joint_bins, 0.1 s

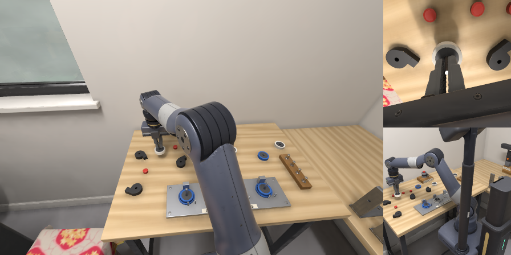R joints -27 42 58 0 80 27, 549 249 80, 0 0 -100, -1 -100 0, 7. Torso joints 366. Base. Camera 27 147 583, 78 -7 -62, -9 -100 0

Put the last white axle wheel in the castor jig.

131 118 139 128 128 125 0 128 128 128 128
